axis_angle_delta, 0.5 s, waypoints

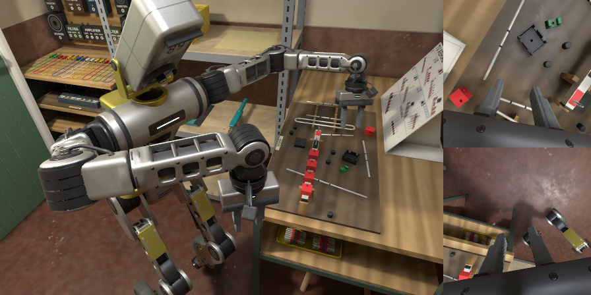R 455 -50 1011, 0 0 -100, -54 -84 0, 35. L 367 571 917, 17 -17 -97, -68 -74 0, 42. Base. Camera 743 -359 1547, -60 52 -61, 68 73 -5

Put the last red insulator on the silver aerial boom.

right position: 0.0 0.0 0.0
left position: 0.8 8.7 -1.5; rotation: -0.04 -0.12 0.99 41.6
base: 0.0 0.0 0.0
